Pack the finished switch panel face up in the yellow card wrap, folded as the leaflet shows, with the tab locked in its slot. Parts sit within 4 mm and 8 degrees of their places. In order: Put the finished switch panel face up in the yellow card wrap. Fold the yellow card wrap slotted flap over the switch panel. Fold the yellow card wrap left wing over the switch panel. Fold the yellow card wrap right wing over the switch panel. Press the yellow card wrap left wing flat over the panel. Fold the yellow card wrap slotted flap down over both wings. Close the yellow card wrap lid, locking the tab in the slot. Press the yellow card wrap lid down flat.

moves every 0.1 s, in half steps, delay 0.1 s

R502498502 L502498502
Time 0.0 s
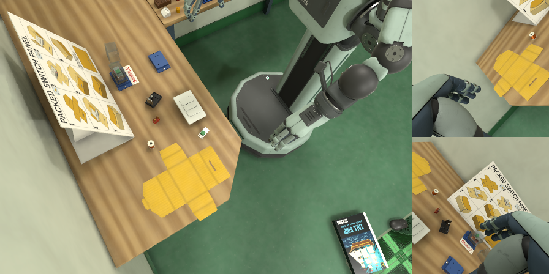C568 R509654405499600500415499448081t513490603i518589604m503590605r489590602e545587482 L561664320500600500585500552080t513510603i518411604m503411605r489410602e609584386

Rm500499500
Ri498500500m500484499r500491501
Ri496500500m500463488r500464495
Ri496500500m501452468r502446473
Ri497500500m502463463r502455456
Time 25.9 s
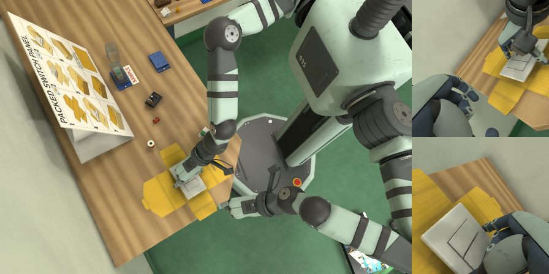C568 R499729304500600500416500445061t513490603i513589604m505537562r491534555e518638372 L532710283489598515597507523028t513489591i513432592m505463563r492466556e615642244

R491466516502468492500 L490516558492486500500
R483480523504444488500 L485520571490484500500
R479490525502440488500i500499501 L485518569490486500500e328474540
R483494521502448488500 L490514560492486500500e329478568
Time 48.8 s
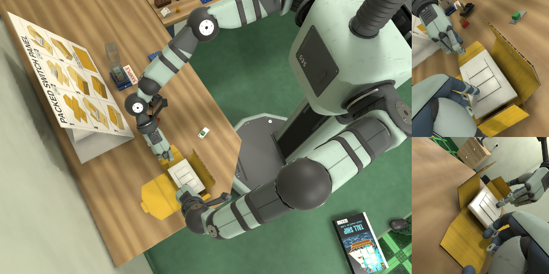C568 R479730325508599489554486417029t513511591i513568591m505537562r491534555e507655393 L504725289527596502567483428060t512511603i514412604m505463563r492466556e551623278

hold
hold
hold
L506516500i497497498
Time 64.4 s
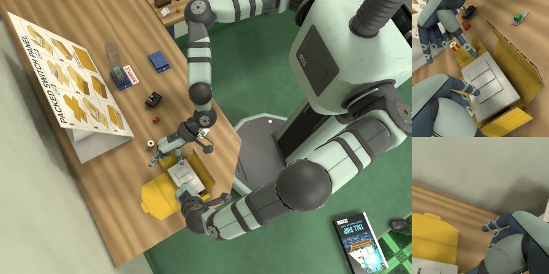C568 R482719313486587453404476484061t513490603i513589604m505537562r491534555e504658405 L503724290525597503567485427059t512511603i513414605m505463563r492466556e551623277

hold
hold
hold
hold
Li499511502
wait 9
R498490502500496502500
R496482504502488502500
R490482510504476504500
R485488515504466506500
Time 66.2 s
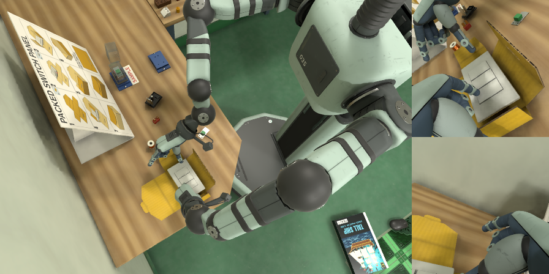C568 R481717313488588453406475477061t513490603i513589604m505537562r491534555e504656407 L503724290525597503567486427059t512511603i513414605m505463563r492466556e551623277

R485492517504462506500
R485494517504460506500
R485496517504460508500
R485498517502460508500e499492532
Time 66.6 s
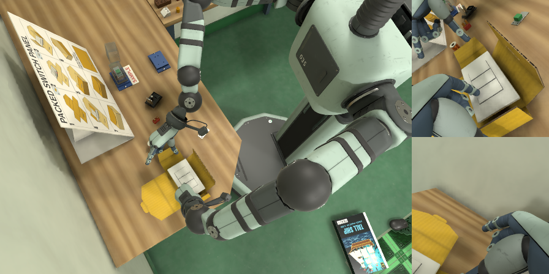C568 R478715318497589454420471447061t513490603i513589604m505537562r491534555e502647416 L503724290525597503567485427059t512511603i513414605m505463563r492466556e551623277

R485500515502460506500e501498528 Li498511502
R485504517504460508500e499500516
R487514516504460508500
R491526516504462508500 Li499511502
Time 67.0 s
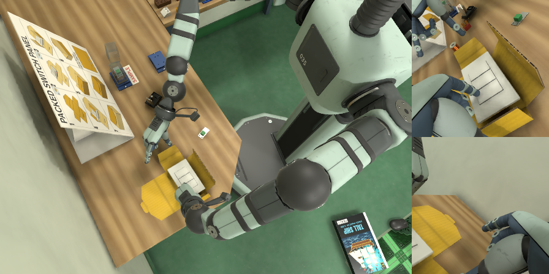C568 R475716321504590457439468428061t513490603i513589604m505537562r491534555e502646420 L503724290524597503567486427059t512511603i512415605m505463563r492466556e551623277

R494536508502472506500
R502550502500484504500
R504542496
R506530494
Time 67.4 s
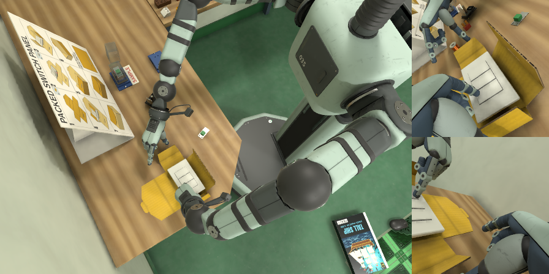C568 R474725323508591458454466418061t513490603i513589604m505537562r491534555e502652418 L503724290525597503567485427059t512511603i512415605m505463563r492466556e551623277

R506516490500504500500
R509510486500508500500
R509502484500510498500 Li500511502
R507498486500512496500
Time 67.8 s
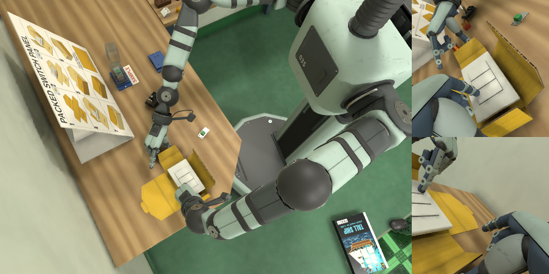C568 R476727320506590458450466420061t513490603i513589604m505537562r491534555e502654416 L503724290525597503567485427059t512511603i512415605m505463563r492466556e551623277

R504494490498514496500
R502490496498516496500
R500488498498518494500
R496484496498522492500
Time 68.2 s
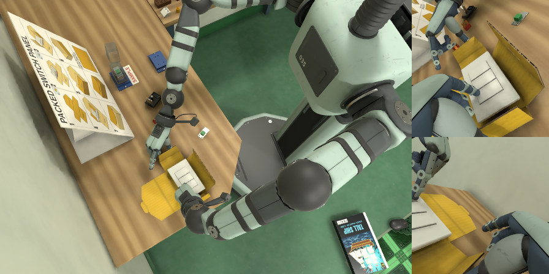C568 R476726319505590456441467426061t513490603i513589604m505537562r491534555e502654416 L503724290525597503567485427059t512511603i513415605m505463563r492466556e551623277

R498480496498528488500e500498504
R498476496497536484500
R502476498497544484500
R506474494495548486500
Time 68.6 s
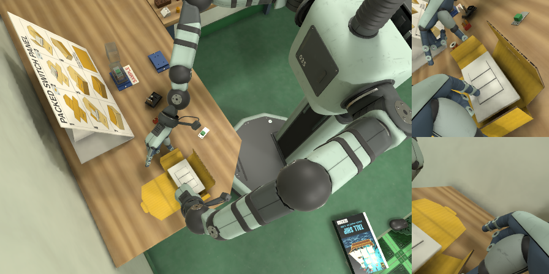C568 R476721319502588453420474447061t512490603i513589604m505537562r491534555e502652417 L503724290525597503567485427059t512511603i513415605m505463563r492466556e551623277

R512478488496550492500
R517484487500548498500
R512490490502530500500
hold
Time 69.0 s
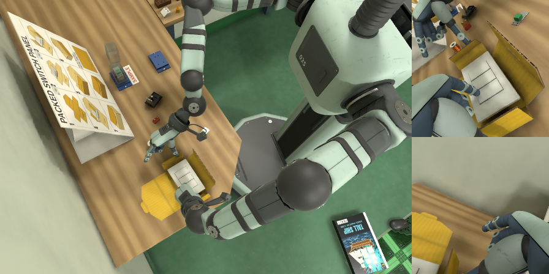C568 R478717317491587452406476475061t512490603i513589604m505537562r491534555e503653412 L503724290525597503567485427059t512511603i513414605m505463563r492466556e551623277

R500502500500502500500
hold
Rt502500499 Li499511502
Rt502499499
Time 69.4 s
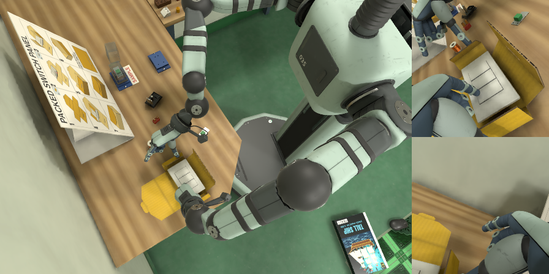C568 R478717317490587452406476475061t512490603i513589604m505537562r491534555e503653412 L503724290525597503567485427059t512511603i513414605m505463563r492466556e551623277

Rt501498498
R502500496t500497498
Rt500497498
Rt500497499
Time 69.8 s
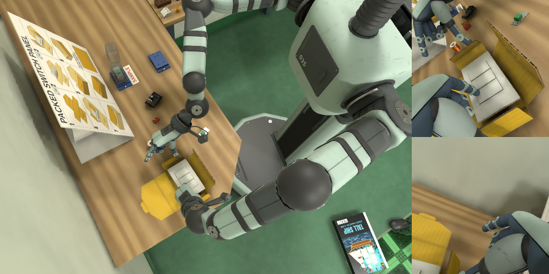C568 R478717317490587452406476475063t513487601i513589604m505537562r491534555e503653411 L503724290525597503567485427059t512511603i513414605m505463563r492466556e551623277

hold
hold
hold
hold
hold
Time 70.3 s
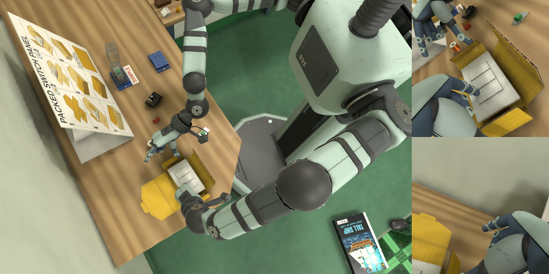C568 R478717317490587452406476475064t512486601i513589604m505537562r491534555e503653411 L503724290525597503567485427059t512511603i513414605m505463563r492466556e551623277

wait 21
Li498511502
hold
hold
Li499511502
hold
hold
R506502496500508500500e504516492
R510504492500516500500
R514508489502516500500
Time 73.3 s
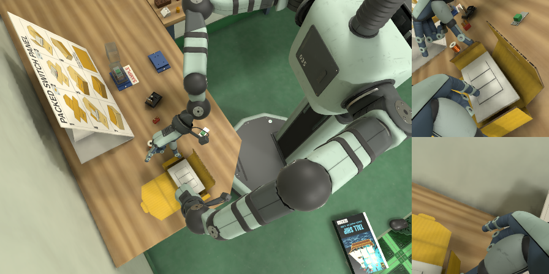C568 R479717316488587453405476481065t512486601i513589604m505537562r491534555e503656410 L503724290525597503567485427059t512511603i513414605m505463563r492466556e551623277

R515510485502512500500
R513510484500506500500
R506508488
R504508492
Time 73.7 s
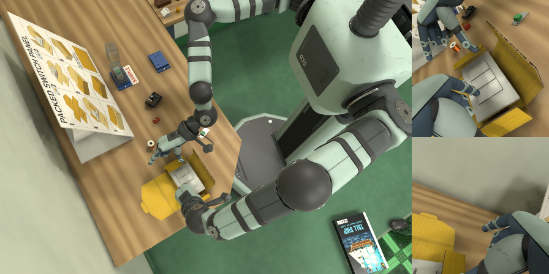C568 R482719313485587454404476486065t513486600i513589604m505537562r491534555e505659405 L503724290525597503567486427059t512511603i513414605m505463563r492466556e551623277

R502506496t499499500
hold
R500502498
hold
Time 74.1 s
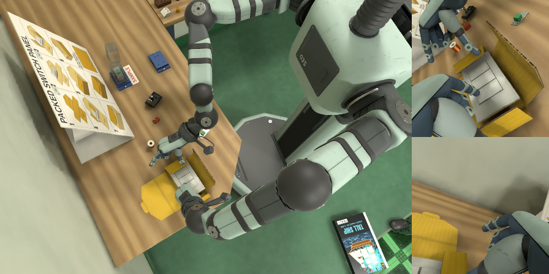C568 R482719313485587454404476486065t513485601i513589604m505537562r491534555e505659405 L503724290525597503567485427059t512511603i513414605m505463563r492466556e551623277

hold
Rt499501499
Rt499501500 Li500511502
hold
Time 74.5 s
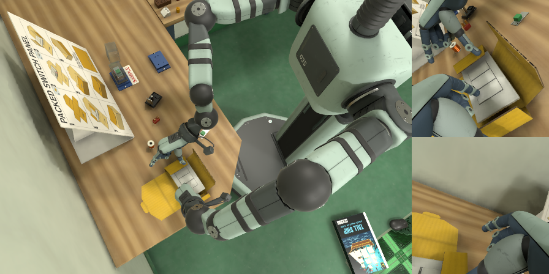C568 R482720313485587454404476486065t512486600i513589604m505537562r491534555e505659404 L503724290525597503567485427059t512511603i513414605m505463563r492466556e551623277

Rt499500500
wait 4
Li499511502
hold
L512520494
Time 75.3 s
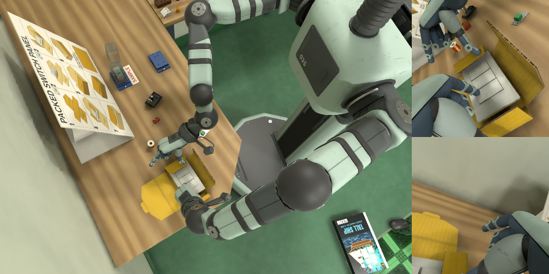C568 R482720313485587454404476486065t512486600i513589604m505537562r491534555e505659404 L503724290525597503567485427059t512511603i513414605m505463563r492466556e551623277

R502500498 L512512494
L510500494
R502498498 L506484492502498500500
R504498498 L498470492512498510500
L490468494519500517500i500494499
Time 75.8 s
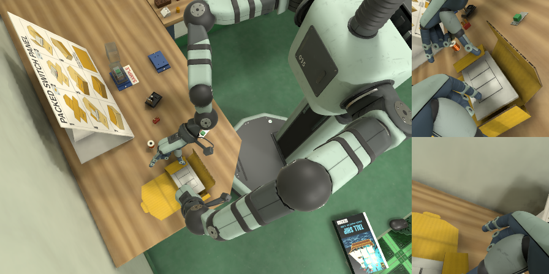C568 R482720312486588454404477486065t512485600i513589604m505537562r491534555e505659404 L503723289525597504568485428055t512511603i512423606m505463563r492466556e552622277

L488476496523502521500i500488498
R500500504t501500500 L484484497525506521500i500488497
R498500506 L482488503523510519500
L483494513514508513500
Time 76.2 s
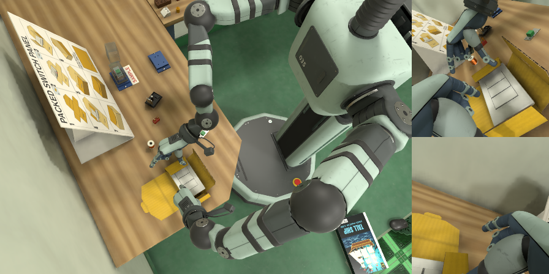C568 R482720312485588454404476486065t512485600i513589604m505537562r491534555e505659405 L499717288510597522566510425060t512511603i512413605m505463563r492466556e558628267

L483496525
L481496533
L481496535i501496499
L481502533496500498500
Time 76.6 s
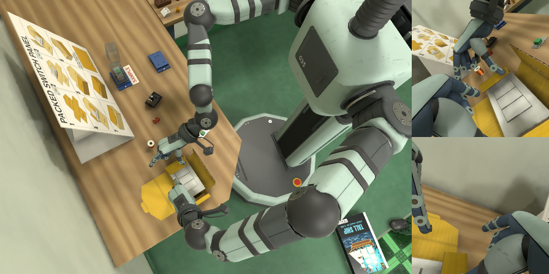C568 R482719313485588454404476486066t513485600i513589604m505537562r491534555e505659405 L495717293507596526563516424059t512511603i512415605m505463563r492466556e556630269

L481510531494502496500
L485514529490502494500
L489516524486504491500
Rt499500500 L495514516488504492500
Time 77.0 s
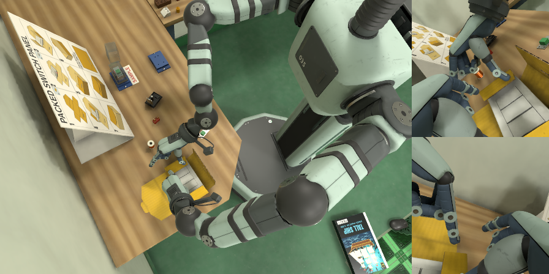C568 R482720312485588454404476486066t513485600i513589604m505537562r491534555e505659405 L491719299511597520563509423061t513511603i513411604m505463563r492466556e551630275

L498512510490502492500t500499501
L500508504492502494500
R502498502 L502504504
R498490510 L502502502498500498500
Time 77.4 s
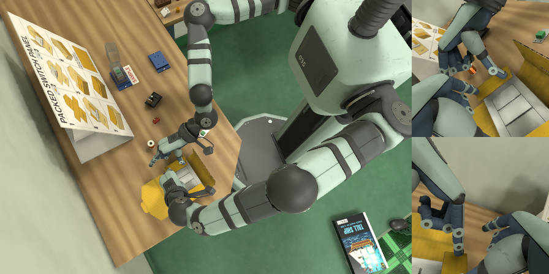C568 R482720313485588454404476486066t512485600i513589604m505537562r491534555e505659405 L490722301517598514561500421061t513511603i513411604m505463563r492466556e548630278

R493482524500502502500
R498482544502506502500t499501501 Lt500499500
R508488562502510500500t500503503
R523494567504512500500 Li499500500
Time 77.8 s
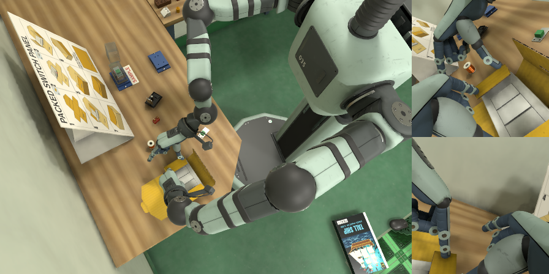C568 R481717319483588455404476489065t512486600i513589604m505537562r491534555e504658412 L490722301518598513561500421061t513511603i513411604m505463563r492466556e548630278

R540500562504514500500t501503502
R544502544504514500500e522572511
R543502530504512500500e534594497
R545502520504510500500e559622484
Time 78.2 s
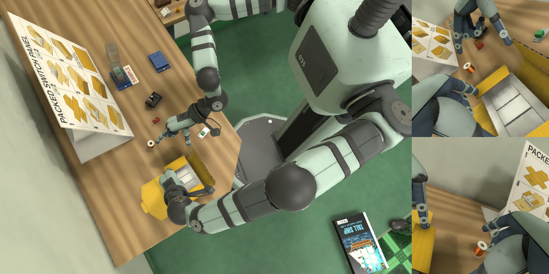C568 R488716331479589459403476497061t512489603i513589604m505537562r491534555e508673416 L490722301518598513561500421061t513510603i513410604m505463563r492466556e548631278

R546504502502512502500e591642467
R549508478502520502500e602624450 Li500501500
R531508467504520500500e560558450
R495502468e493486468
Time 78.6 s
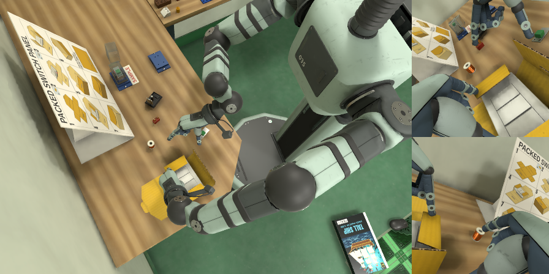C568 R497718330475589463403476508061t513489603i513589604m505537562r491534555e526697407 L490722301518598513561500421060t513510603i513411604m505463563r492466556e548630278

R469494475498502500500e456450486
R465490481496500500500e454446494 Lt500499500
R471490483494500500500e458446494 Lt500501499
R473492485492500500500e460442494 Lt500502498
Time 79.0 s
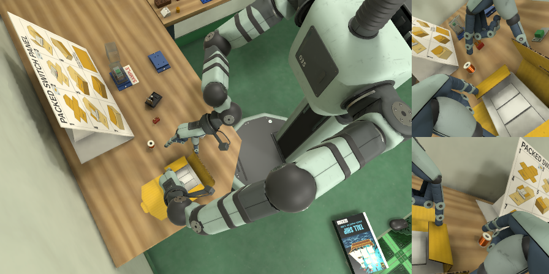C568 R491717324474589463404476511062t512489603i513589604m505537562r491534555e517686405 L490722301518597513561500421060t513510603i513411603m505463563r492466556e548631278

R475498485494500500500e462442495 Lt500503498
R475502485494500502500e468442495 Li500501500
R478504487e474452495 Lt500502499
R482506491496500500500t501502500e484462493
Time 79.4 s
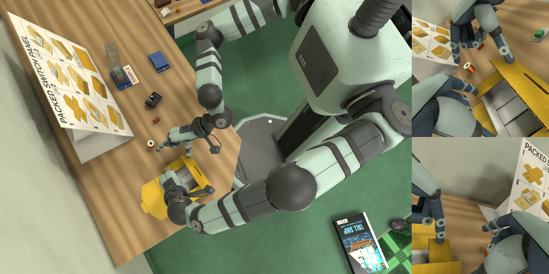C568 R485717320473587459404476512062t512488603i513589604m505537562r491534555e511675404 L490722301518598513561500421064t513513601i513411603m505463563r492466556e548631278

R486506491 Lt499500500i500502501
R488506494t500503501 Lt499498502i500504501
R492506496t500503501 Lt500497503i500502501
R496506498t500504501
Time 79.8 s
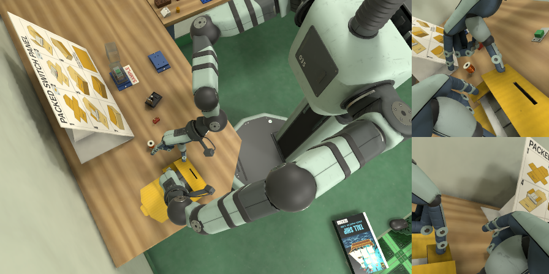C568 R482718318474587458403477512064t513487602i513589604m505537562r491534555e509671403 L490722301518598513561500421062t512513601i513413604m505463563r492466556e548631278

R498506498t500505502 Li500499500
R498506498t500506502 Li500498500
R500506500t500506502
Rt500507502
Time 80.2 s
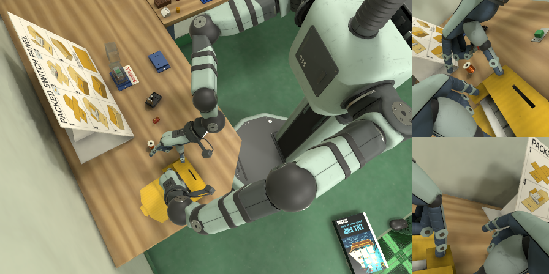C568 R481719317474587457403477512063t513487602i513589604m505537562r491534555e509670402 L490722301518598513561499421061t513511603i513412604m505463563r492466556e548631278

hold
Rt499506502
hold
Rt498505501
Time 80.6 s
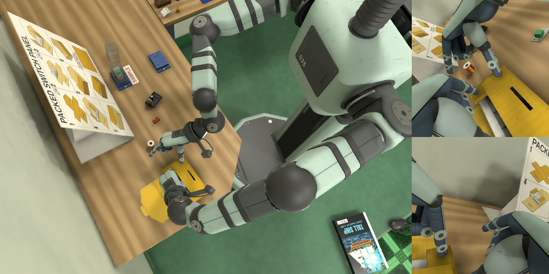C568 R481719317474587457403477512061t514489603i513589604m505537562r491534555e509670402 L490722301518598513561500421061t513511603i513411604m505463563r492466556e548631278

Rt497505501
hold
hold
hold
Rt496505501
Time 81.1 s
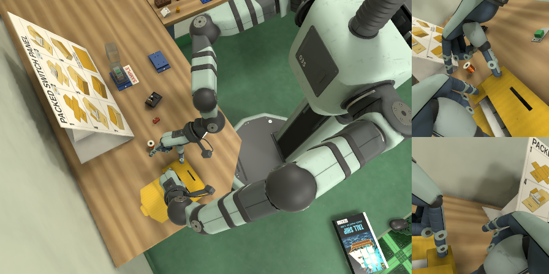C568 R481719317474587457403477512061t514490603i513589604m505537562r491534555e509670402 L490722301518598513561500421061t513511603i513411604m505463563r492466556e548631278

hold
hold
Rt496505500
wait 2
Rt495505500
R500510504
R500514504t494503500
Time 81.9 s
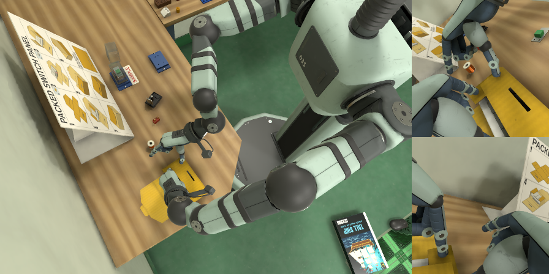C568 R481719317474587457403477512059t515492603i513589604m505537562r491534555e509670402 L490722300518598513561500421061t513511603i513411604m505463563r492466556e548631278

R502518504
R502520504t492503500
R502522504
hold
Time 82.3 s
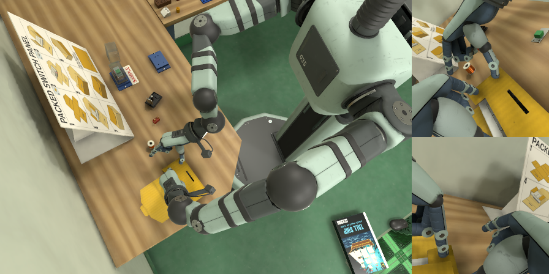C568 R481719317475586456403478512058t516492603i513589604m505537562r491534555e508670402 L491722301518598513561500421061t513511603i513411604m505463563r492466556e548631278

R502522502t490503500
hold
Rt489503500
Rt488503500
hold
R504524502t487504499
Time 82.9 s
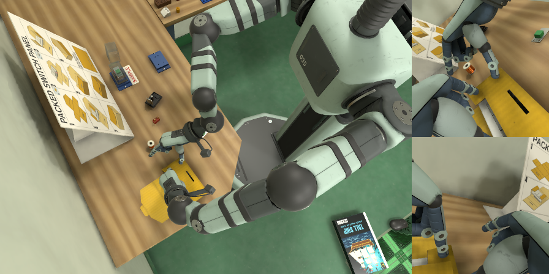C568 R481719317476586456403479512059t516492603i513589604m505537562r491534555e508670403 L490722301518598513561499421061t513511603i513411604m505463563r492466556e548631278

Rt487504499
hold
Rt486504499 L500498500
Rt485504499 L500492500
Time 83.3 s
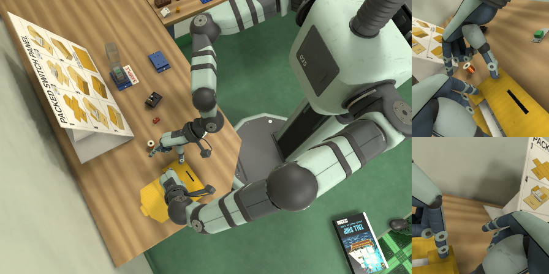C568 R481719317476586456403479513058t515492603i513589604m505537562r491534555e508670402 L491722301518598513561500421061t513511603i513411604m505463563r492466556e548631278

L506484490504496506500
L521476475513492515500
Rt485504499 L531480465521490521500
L533490463525490521500
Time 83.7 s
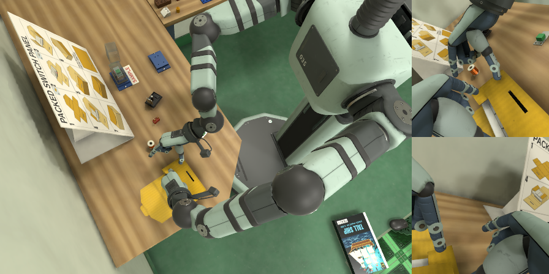C568 R481719317476586456403480513059t515492603i513589604m505537562r491534555e508670402 L493718297510597520564509424061t513511603i513411604m505463563r492466556e554628271

L529504473523492519500
Rt486504499 L521518485519494517500
Rt487504499 L512524496516496513500
Rt487503499 L506522502510498506500
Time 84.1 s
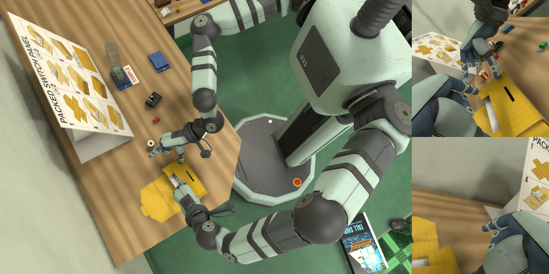C568 R481719317476586456403479513058t514492603i513589604m505537562r491534555e508670402 L498719293496594534565528430061t513511603i513411604m505463563r492466556e560633264

L498516508
Rt488503499 L492508512
L491504514
L491500514
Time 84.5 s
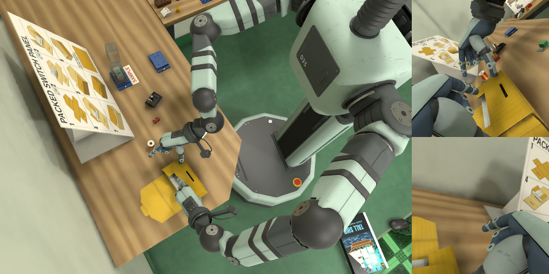C568 R481719317476586456403480513058t514492603i513589604m505537562r491534555e508670402 L498722295493592539565533432061t513511603i513411604m505463563r492466556e560638263

Rt489503499 L491500514t500498501
L489500514
L492500510
Rt490503499 Lt501493503
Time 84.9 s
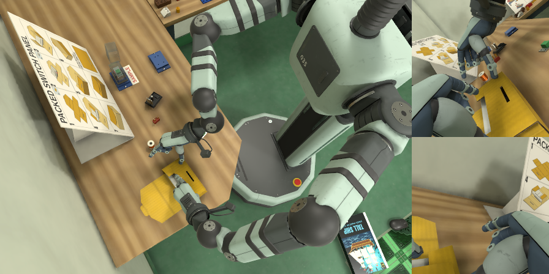C568 R481719317476586456403479513058t515493603i513589604m505537562r491534555e508670402 L497722296493592538565533432066t512516601i513411604m505463563r492466556e559638264

L498498502t501491504
Rt490502499 L502496494498500500500t501489504
Rt491502500 L500486488494502496500t501489504
L494468490488504490500t500490503
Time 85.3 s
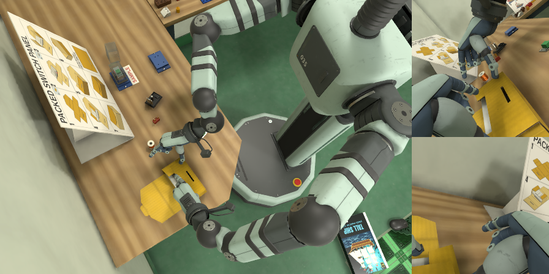C568 R481719317476586456403479512058t515492603i513589604m505537562r491534555e508670403 L497722296494592538565532431064t513514602i513411604m505463563r492466556e559638264

L494468494488504490500t500493502
L496482498t500499500
Lt499505499
Lt499506498
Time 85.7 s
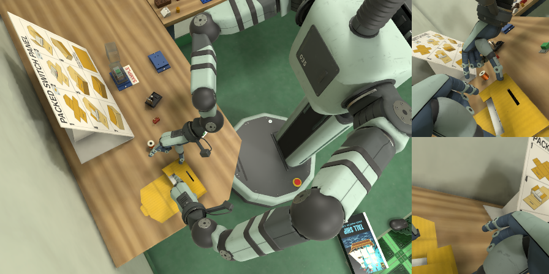C568 R481719317476586456403479512059t517491603i513589604m505537562r491534555e508670403 L496717294500595532565524428054t513504605i513411604m505463563r492466556e558631266

hold
Rt489503500
hold
L498502498
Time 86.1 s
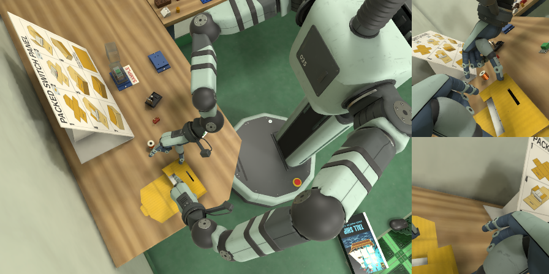C568 R481719317476586456403479512059t516492603i513589604m505537562r491534555e508669403 L496717294500595532565524428060t512510603i513411604m505463563r492466556e558631266

Rt489503499
hold
hold
Rt490504500
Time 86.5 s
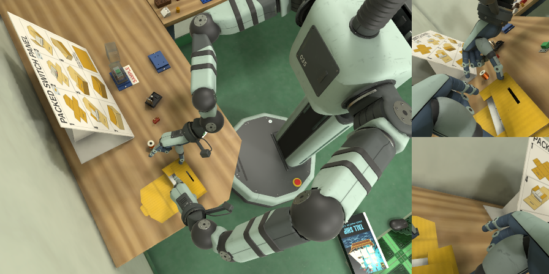C568 R481719317476586456403479512059t516492603i513589604m505537562r491534555e508670403 L496717293500595532565524428060t512511603i513411604m505463563r492466556e558631265

Rt491504500
hold
hold
Rt491503500
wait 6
Rt490503500
L496502500498498500500t500496502i500501501
L488502496496492496500t501493501i500505501
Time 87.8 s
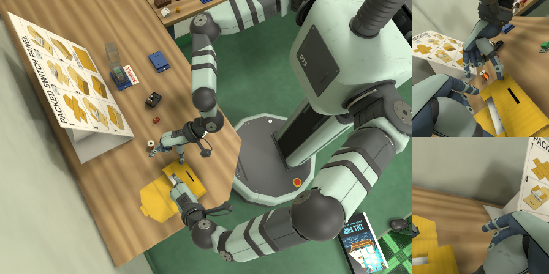C568 R481719317476586456403479512058t517492603i513589604m505537562r491534555e508669403 L496717293500595531565524428060t512510603i513411604m505463563r492466556e558631266

L480500491492482492500t501491499i500508501
L468498487488472490500t500490493i500509495
L459498482486464487500t500489488i500508490
L457500482486462487500t500489488i500506489
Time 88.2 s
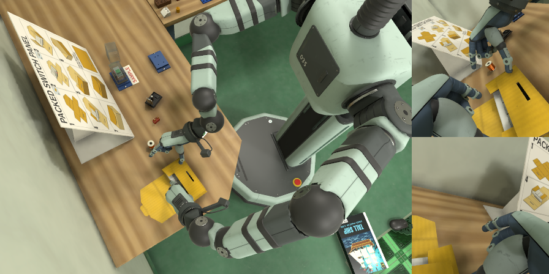C568 R481719317476586456403479512058t516492603i513589604m505537562r491534555e508669403 L492717291501596526575517436045t513500603i512421607m505463563r492466556e557628268

L455500482486460487500t500490492i500505489
L457500484487460485500t500490496i500507494
L458500486486460487500t501491498i501509496
Rt489503500 L460502486486460489500t501495499i501510498
